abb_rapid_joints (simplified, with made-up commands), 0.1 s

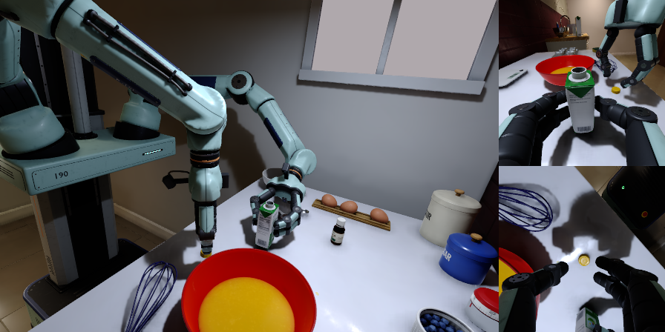R joints 7 54 28 92 -72 63 -97, 640 -99 59, 4 2 -100, -65 76 -1, 45, tips 0 -35 177, 15 33 178, -15 32 178. L joints 14 72 9 62 26 75 -58, 740 26 68, 5 -94 -34, -100 -5 0, 34, tips 0 28 176, 15 -28 178, -15 -28 178. Torso joints 519. Camera 931 -471 407, -44 83 -34, 87 49 9
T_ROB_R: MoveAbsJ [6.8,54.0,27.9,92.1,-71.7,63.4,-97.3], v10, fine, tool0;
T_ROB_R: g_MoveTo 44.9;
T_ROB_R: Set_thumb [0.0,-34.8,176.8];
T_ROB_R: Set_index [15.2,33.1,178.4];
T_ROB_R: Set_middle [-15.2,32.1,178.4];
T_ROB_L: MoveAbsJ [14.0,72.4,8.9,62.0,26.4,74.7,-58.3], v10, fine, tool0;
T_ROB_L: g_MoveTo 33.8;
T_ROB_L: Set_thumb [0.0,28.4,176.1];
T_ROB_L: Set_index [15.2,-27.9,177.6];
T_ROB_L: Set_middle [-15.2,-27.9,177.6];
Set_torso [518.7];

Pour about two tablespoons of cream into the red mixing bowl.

T_ROB_R: MoveAbsJ [11.0,44.8,29.6,102.3,-72.3,54.1,-88.3], v500, fine, tool0;
T_ROB_R: g_MoveTo 47.5;
T_ROB_R: Set_thumb [0.0,-35.4,176.8];
T_ROB_R: Set_index [15.2,34.0,178.6];
T_ROB_R: Set_middle [-15.2,33.9,178.4];
T_ROB_L: MoveAbsJ [13.8,68.1,9.8,67.5,29.3,69.4,-59.0], v300, fine, tool0;
T_ROB_L: g_MoveTo 18.9;
T_ROB_L: Set_thumb [0.0,9.8,169.8];
T_ROB_L: Set_index [15.2,-12.6,173.0];
T_ROB_L: Set_middle [-15.2,-12.8,173.2];
